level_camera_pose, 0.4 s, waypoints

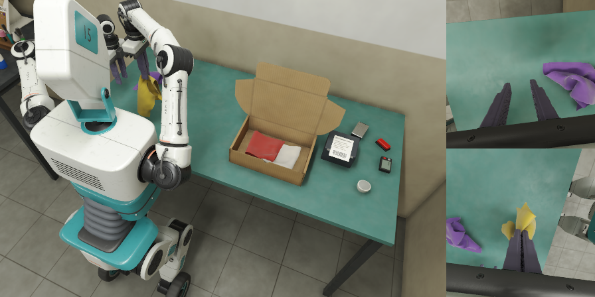R -296 754 982, 0 100 0, -33 0 -94, 2. L -454 890 1135, 0 100 0, 34 0 94, 39. Base. Camera 1018, 0 77 63, 100 -1 0
R426689495500600500467500406002 L386722534500600500534500594039 B500500500

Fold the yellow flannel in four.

R426689495500600500467500406000 L387722534
